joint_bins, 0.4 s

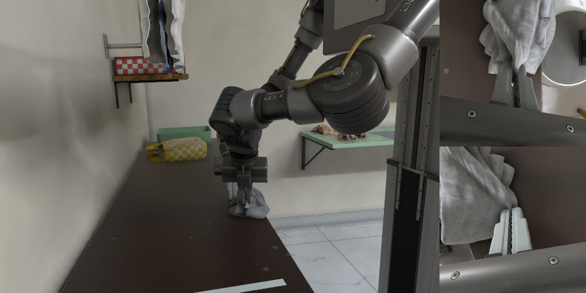R joints 21 24 -43 82 -57 -28 21, 441 -110 824, 11 52 -85, 98 -20 0, 2. L joints 40 10 -63 73 -73 -31 23, 425 1 860, -12 -36 -93, -95 31 0, 5. Torso joints 929. Base. Camera 605 752 1162, -15 -97 -20, -99 16 -4

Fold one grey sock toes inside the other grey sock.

128 128 128 128 128 128 128 7 127 135 113 140 137 133 133 11 128 128 128 128
